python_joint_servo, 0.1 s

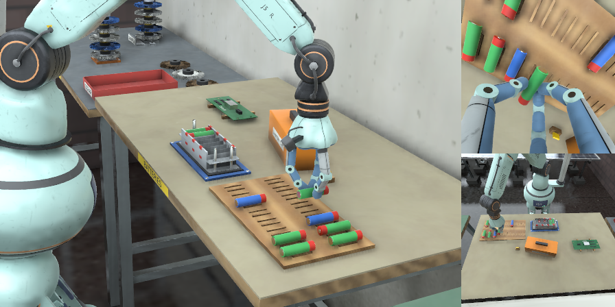R joints 34 37 93 1 42 -124, 439 -323 62, 0 -7 -100, 0 100 -7, 10, tips 0 -25 147, 6 4 146, -5 4 146. Torso joints 289. Base. Camera -205 -1324 629, 39 83 -39, 91 -42 2
arm.servo_j([0.592, 0.653, 1.614, 0.015, 0.735, -2.165])
arm.gripper.move(0.010)
arm.move_thumb(0.000, -0.025, 0.147)
arm.move_index(0.006, 0.004, 0.146)
arm.move_middle(-0.005, 0.004, 0.146)
torso.move(0.289)
base.move(0.000, 0.000, 0.000)

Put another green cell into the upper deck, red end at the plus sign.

arm.servo_j([0.568, 0.569, 1.661, 0.009, 0.775, -2.137])
arm.gripper.move(0.000)
arm.move_thumb(0.000, -0.012, 0.142)
arm.move_index(-0.007, -0.004, 0.138)
arm.move_middle(0.008, -0.005, 0.137)
